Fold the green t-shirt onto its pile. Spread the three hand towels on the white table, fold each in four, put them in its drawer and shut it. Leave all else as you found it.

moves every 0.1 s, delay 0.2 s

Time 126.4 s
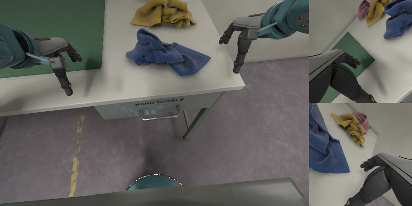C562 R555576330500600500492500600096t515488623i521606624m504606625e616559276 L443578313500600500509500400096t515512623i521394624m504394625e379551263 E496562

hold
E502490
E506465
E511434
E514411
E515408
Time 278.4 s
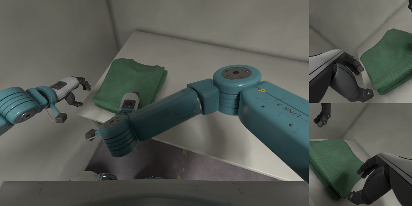C557 R480614313502597526507474596050t515515624i522579626m504579626e546566299 L430614329507597525475526407050t515486624i521421625m504421625e374574238 E500557

R502500500 L500499501
R511498502499499500500e514502501 L500497501498499500500
R521495505497499500500e524494506 L501495501497497501500
R529493506496499500500e529481511 L502493501496497501500
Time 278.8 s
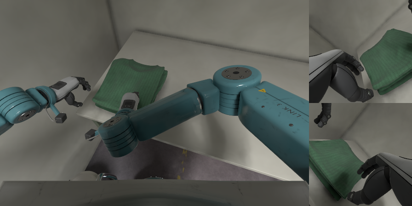C557 R480614313502597526507474596050t515514624i522579626m504579626e546566299 L430614329507597525475526407050t515486624i521421625m504421625e374574238 E500557

R534492506496499500500e532470513 L502493501496497500500
R538492507496499500500e534465511 L501492502497497500500
R541491507496500500500e538461509 L501491502497497501500
R544490508496500500500e542465503 L501490502496497501500
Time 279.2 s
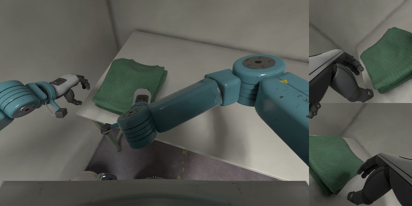C557 R491611315501598521505479598050t515514624i522579626m504579626e558559303 L430611330505598520478521405050t515486624i521421625m504421625e375574241 E500557

R546490509496499500500e550473496 L501490502496497501500
R548490509496499500500 L502489501497498500500
R549489508496499500500 L502489501497498500500
R548489508497499500500 L501489502496497501500
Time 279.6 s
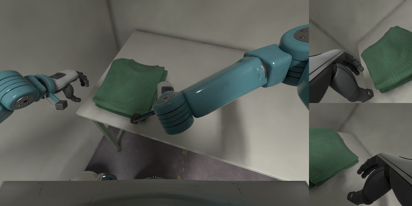C557 R507608318501599517505483598050t515514624i522579626m504579626e576545305 L430608330504599516482517403050t515486624i521421625m504421625e376575245 E500557

R547489508497499500500 L501490502496497501500
R546490509496500500500 L502490502496497501500
R545490508496500500500 L502490501497497501500
R542491508496499500500 L501490501497497501500
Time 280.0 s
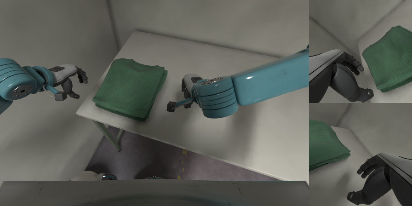C557 R530603321500599511503489599050t515514624i522579626m504579626e600538296 L431603331502599511486511402050t515486624i521421625m504421625e377575250 E500557

R538492507496499500500 L501491502496497501500
R534492506497499500500 L501493502496497500500
R530493506497499500500 L501494502497498500500
R525495505496499500500 L500495501497498501500
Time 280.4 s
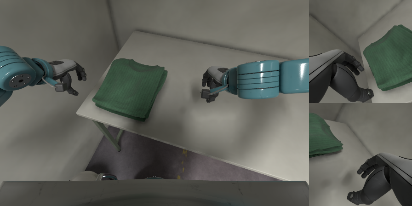C557 R548599325500600505502495600050t515514624i522579626m504579626e617533281 L432599331501600506490506401050t515486624i521421625m504421625e379575255 E500557

R518496504 L500496501497497501500
R509497502498500500500
R503499501 L500499500499499500500
hold
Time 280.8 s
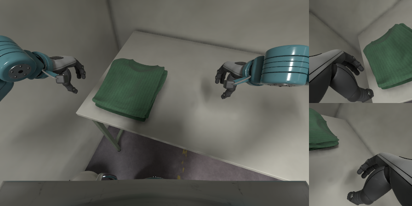C557 R558597326500600501500499600050t515514624i522579626m504579626e624532271 L432597331500600501493501400050t515486624i521421625m504421625e381575259 E500557

hold
hold
B499496499
B498490497
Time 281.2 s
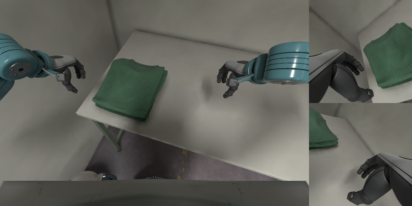C557 R559596327500600500500500600050t515514624i522579626m504579626e624532271 L432596331500600500495500400050t515486624i521421625m504421625e381575259 E500557

B497483496
B496477494
B495471492
B494466491
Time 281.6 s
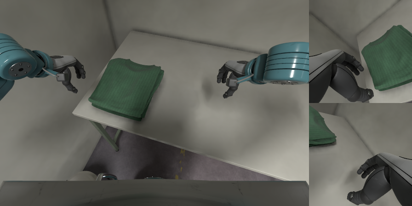C557 R559596327500600500500500600050t515514624i522579626m504579626e623532271 L432596331500600500495500400050t515486624i521421625m504421625e380575259 E500557

B493460490
B492455488
B491450487
B490446486
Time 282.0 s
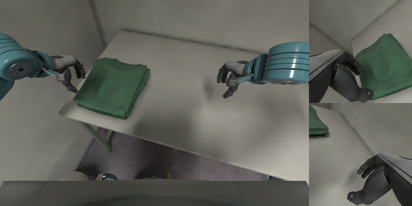C557 R559596327500600500500500600050t515514624i522579626m504579626e625532271 L432597331500600500495500400050t515486624i521421625m504421625e382575259 E500557

B489442485
B489438484
B488435483
R501500500 B487433482
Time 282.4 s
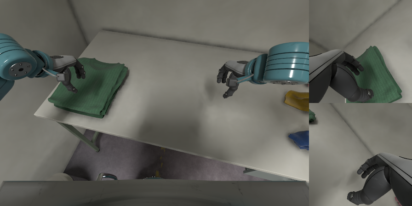C557 R559596327500600500500500600050t515514624i522579626m504579626e621532272 L432597331500600500495500400050t515486624i521421625m504421625e378575259 E500557

B487431482
B487430482
B487429481
B487429481
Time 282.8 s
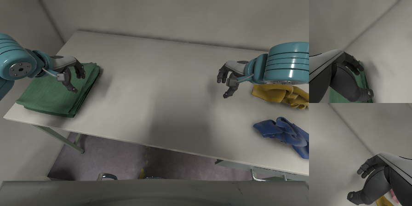C557 R559596327500600500500500600050t515514624i522579626m504579626e620532272 L432596331500600500495500400050t515486624i521421625m504421625e377575259 E500557

B487430482
B487431482
B487432482
B488434483
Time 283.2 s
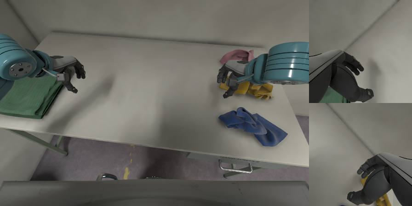C557 R559596327500600500500500600050t515514624i522579626m504579626e620532272 L432596331500600500495500400050t515486624i521421625m504421625e377575259 E500557

B488437483
B489441484
B490444485
B491448487
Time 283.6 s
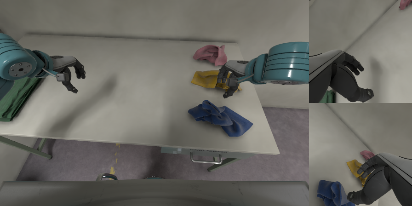C557 R559596327499600500500500600050t515514624i522579626m504579626e624532271 L432596331500600500495500400050t515486624i521421625m504421625e381575259 E500557

B491453488
B492459489
B494464490
B495469492
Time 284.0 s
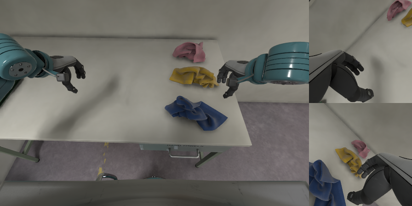C557 R559597327499600500500500600050t515514624i522579626m504579626e621532272 L432596331500600500495500400050t515486624i521421625m504421625e379575259 E500557

B496475494
B497482495
B498488497
B499494498
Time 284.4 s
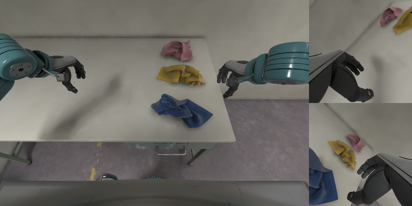C557 R559597327499600500500500600050t515514624i522579626m504579626e623532271 L432596331500600500495500400050t515486624i521421625m504421625e380575259 E500557

hold
hold
hold
hold
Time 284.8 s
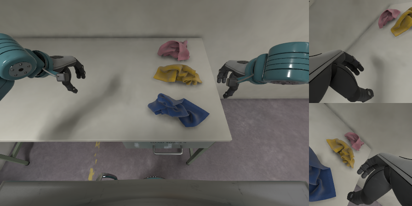C557 R559596327500600500500500600050t515514624i522579626m504579626e624532271 L432596331500600500495500400050t515486624i521421625m504421625e381575259 E500557

hold
R500505501500506500500i500499500 L508502499504502499500t500499500i500501500
R499509501500512500500t500501500m500499500 L517505497508504498500m500501500
R499513501500514500500 L523508496509504497500
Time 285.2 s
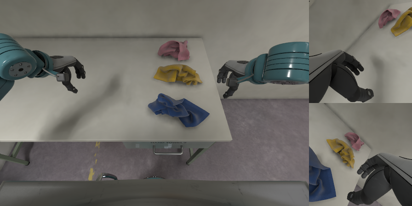C557 R559597327500600500501500600050t515514624i522579626m504579626e624532271 L432596331500600501495501400050t515486624i521421625m504421625e381575259 E500557

R499515501500514500500 L526509496509504497500t500499500
R499517502500514500500 L530510496509505498500i500501500
R499518502500514500500m500499500 L532511496509505498500
R499519502500514500500t500501500i500499500 L534511496509505497500t500496500i500503500m500502500
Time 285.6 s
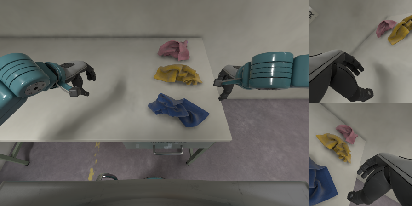C557 R559602327499600500522500598049t515515624i521579626m504579626e621534276 L442600330504599514488514402048t515485624i521421625m504422625e383580256 E500557

R499520502500514499500 L536512496509505497500t500499500i500501500m500501500
R499521502500514499500 L539513495510505497500t500496500i500502500m500502500
R499522503500514500500m500499500 L540513495510504497500t499500500i500501500m500501500
R498523503500514500500t500501500i500499500 L540513495509504497500t500501500
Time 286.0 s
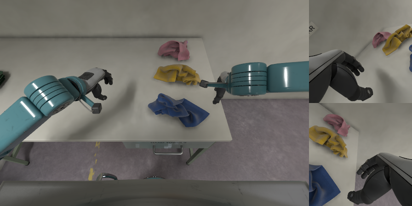C557 R558611328500600500541500591047t516516624i521578626m504578626e615539283 L457605329509596526482527406045t515483624i521423625m504423625e390588255 E500557

R498523502500514500500 L540514495509505497500t500501500
R498523502500514500500i500499500 L540514496509505497500e524518492
R499522502500514500500m500499500 L540514495509505497500e525516492
R499522503500514500500t499501500i500499500 L540513495509505498500t500499500m500501500e525515491
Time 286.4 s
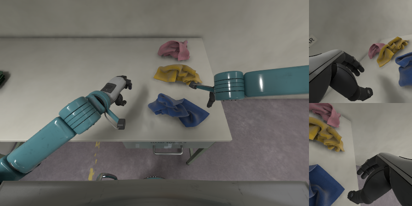C557 R558620329500600500559500580046t516516624i521577626m504577626e609545288 L475610328515591538477541412044t515483624i521424625m504424625e401598251 E500557

R499521503500514500500t499500500 L539513495509505498500e525514489
R499520502500514500500t500501500i500499500 L536513496510505497500t500496500i500503500m500502500e524512489
R498520502500514500500m500499500 L534513496509504497500t500499500i500501500m500501500e522510489
R498519502500514500500t500502500i500499500 L532511496509504497500t500497500i500502500m500502500
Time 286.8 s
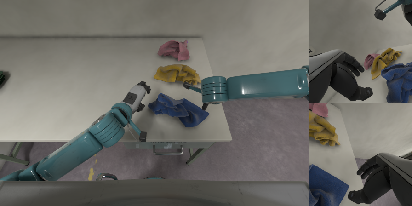C557 R557630330500600500575501566044t515517624i521576626m504576626e603552292 L492615326521585549473553420043t515482624i521424625m504425625e412604248 E500557

R499517502500514499500i500499500 L529510497509505497500t501500500m500501500
R499514501501514499500 L526510497509505497500t500500501
R499512501500514500500i500499500m500499500 L522509497510505497500t499500500
R500511501500514500500t500501500 L518507498510505497500t499500500
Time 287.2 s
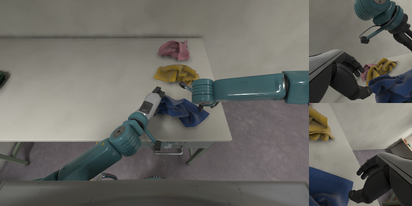C557 R557637331500600500587500549042t515518624i521575626m504575626e596558294 L505620325528577558470564429038t515480624i521427625m504426625e421608243 E500557

R500508501500513500500 L514506498508504498500
R500505500500508500500 L508504498505503498500
L503501499502501499500
hold
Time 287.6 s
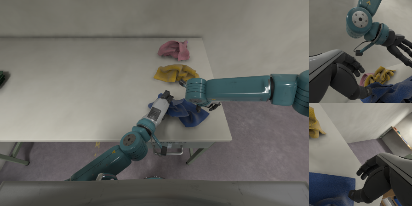C557 R557641331500600500595500532041t515519624i521575626m504574626e591562295 L513622325534568565469574440039t515480625i521427625m504426625e428610238 E500557

hold
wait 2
L499500501
hold
hold
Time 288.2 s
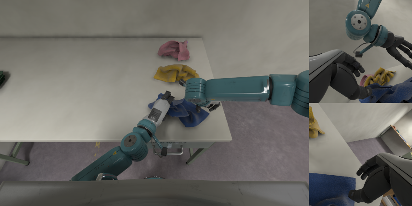C557 R557642331500600500595500531040t515519624i521575626m504574626e591563295 L513622325535567566469574441039t515480625i521427625m504426625e429611237 E500557

hold
R500502500 L505503500t501498500i500501500m500501500
R500505500 L510507500t501491498i500505499m500503499
R501508500 L513509501t500495500i500505500m500505500e513502502
R501509500 L514509502t500494499m500502499
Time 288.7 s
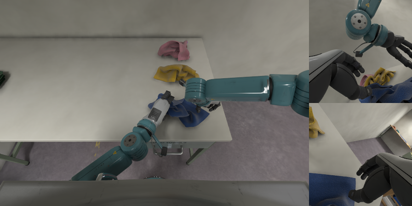C557 R557642331500600500595500531040t515519624i521575626m504574626e591563295 L514623325535567566469574441038t515480625i521427625m504427625e430611237 E500557

R501509500 L512508502t501487497i499508498m500505499
R500508500 L509507501t500498500i500503500m500504500
R500508499 L505504501t500496499i500504499m500502500
R500507500 L502502503t501488497i500510498m500505499
